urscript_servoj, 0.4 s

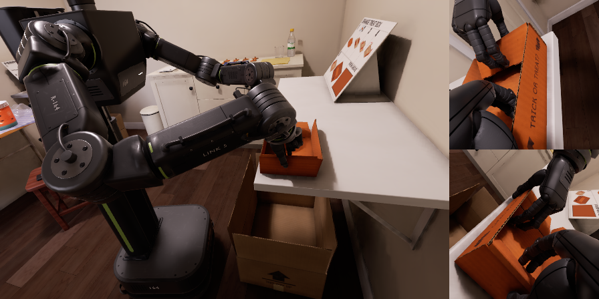R joints 38 48 -34 88 85 -68 -62, 549 -253 860, 21 -1 -98, 25 97 4, 33, tips 13 26 103, 20 72 105, 6 72 105, -8 34 53, -18 33 48. L joints 56 6 -63 73 60 -63 -15, 533 -105 835, 0 2 -100, -35 94 2, 53, tips 13 -6 104, 20 -71 105, 5 -72 105, -8 -34 56, -17 -33 50. Torso joints 690. Base. Camera 462 -683 1169, -11 85 -52, 99 5 -13
servoj([0.6693, 0.8462, -0.6005, 1.5439, 1.4796, -1.1929, -1.0736]) # right
rq_move(150) # right
set_thumb([0.013, 0.026, 0.103]) # right
set_index([0.020, 0.072, 0.105]) # right
set_middle([0.006, 0.072, 0.105]) # right
set_ring([-0.008, 0.034, 0.053]) # right
set_little([-0.018, 0.033, 0.048]) # right
servoj([0.9771, 0.0990, -1.1063, 1.2659, 1.0419, -1.1056, -0.2703]) # left
rq_move(87) # left
set_thumb([0.013, -0.006, 0.104]) # left
set_index([0.020, -0.071, 0.105]) # left
set_middle([0.005, -0.072, 0.105]) # left
set_ring([-0.008, -0.034, 0.056]) # left
set_little([-0.017, -0.033, 0.050]) # left
set_torso([0.690])
set_base([0.000, 0.000, 0.0000])

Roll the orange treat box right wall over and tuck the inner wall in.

servoj([0.6732, 0.8352, -0.6108, 1.5349, 1.4644, -1.1925, -1.0703]) # right
rq_move(198) # right
set_thumb([0.013, 0.029, 0.103]) # right
set_index([0.020, 0.065, 0.105]) # right
set_middle([0.006, 0.066, 0.105]) # right
set_ring([-0.008, 0.035, 0.053]) # right
servoj([0.9560, 0.1541, -1.0717, 1.4286, 0.9593, -1.1076, -0.0859]) # left
rq_move(98) # left
set_thumb([-0.003, -0.009, 0.102]) # left
set_index([0.020, -0.072, 0.105]) # left
set_middle([0.008, -0.072, 0.107]) # left
set_ring([-0.009, -0.034, 0.055]) # left
set_little([-0.017, -0.033, 0.051]) # left
set_torso([0.689])
set_base([0.000, 0.000, 0.0001])
